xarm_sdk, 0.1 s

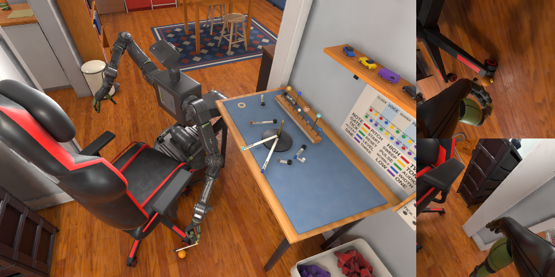R 380 -290 667, 0 0 -100, 100 0 0, 96, tips 15 -12 123, 21 106 124, 4 106 125, -13 107 122, -28 104 102. L 395 598 173, 36 72 -60, -36 70 62, 3, tips 16 -41 123, 25 -59 125, 6 -58 124, -10 -43 56, -22 -42 51. Base. Camera 648 992 1604, -45 -50 -74, -74 67 -1
right.set_servo_cartesian([380.0, -290.1, 667.2, 179.9, -0.1, 90.0])
right.set_gripper_position(850)
right.move_thumb(14.9, -12.1, 123.1)
right.move_index(21.1, 105.7, 124.2)
right.move_middle(4.0, 106.3, 125.3)
right.move_ring(-12.5, 106.7, 121.6)
right.move_little(-28.1, 104.4, 102.2)
left.set_servo_cartesian([395.4, 598.0, 173.1, 133.9, 30.7, 179.7])
left.set_gripper_position(25)
left.move_thumb(16.2, -40.7, 122.7)
left.move_index(24.9, -58.8, 124.9)
left.move_middle(6.3, -58.4, 124.4)
left.move_ring(-9.9, -43.2, 55.5)
left.move_little(-21.8, -42.2, 50.7)
base.move(0.0, 0.0, 0.0)

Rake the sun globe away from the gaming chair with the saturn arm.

right.set_servo_cartesian([380.0, -289.9, 667.1, 179.8, -0.1, 90.0])
right.move_thumb(14.9, -12.0, 123.1)
left.set_servo_cartesian([386.6, 589.6, 157.2, 136.5, 29.9, 183.2])
left.set_gripper_position(0)
left.move_thumb(16.6, -60.9, 113.6)
left.move_index(22.1, -48.0, 120.9)
left.move_middle(5.2, -48.1, 119.2)
left.move_ring(-10.0, -42.6, 55.8)
left.move_little(-21.2, -41.8, 51.0)
